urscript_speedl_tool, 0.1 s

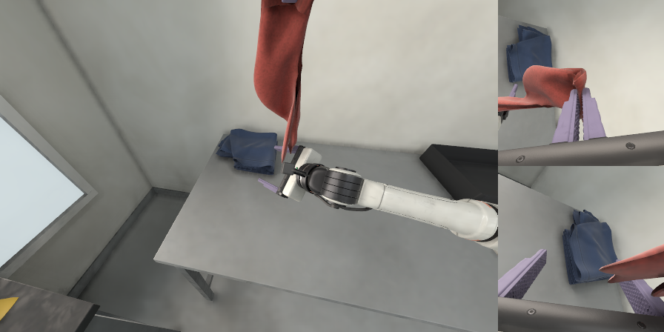R 72 374 406, -40 49 77, 44 -63 64, 111. L 61 -28 351, 1 54 84, 1 -84 54, 6. Base. Head 6 43. Camera 565, 0 68 73, 100 0 0

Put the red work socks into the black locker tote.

speedl(in_tool([-0.045, 0.026, -0.028, -0.16, -0.50, 0.14]), a=5) # right
rq_move(35) # right
speedl(in_tool([0.000, 0.000, 0.000, 0.00, 0.00, 0.00]), a=5) # left
rq_move(254) # left
set_base([0.000, 0.000, 0.00])
set_head([0.00, 0.00])
